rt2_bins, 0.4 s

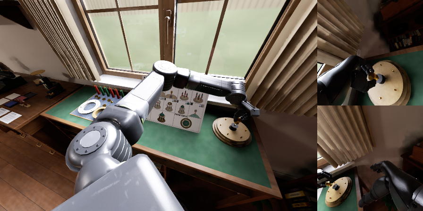R 629 -198 197, 1 80 -60, 100 -4 -4, 96, tips 15 -12 123, 21 106 124, 4 106 125, -13 107 122, -28 104 102. L 623 119 123, 3 1 -100, -89 45 -3, 19, tips 16 -28 124, 23 -62 125, 7 -61 125, -10 -43 56, -22 -41 51. Base. Head 54 41. Camera 73 66 587, 41 61 -68, 80 -59 -5

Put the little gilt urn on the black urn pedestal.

0 128 128 128 128 128 128 0 128 128 128 128 128 128 128 128 128 128 128 128 128 128 128 131 126 121 128 128 128 246 128 128 128 128 128 128 128 128 128 128 128 128 128 128 128 128 128 128 128 128
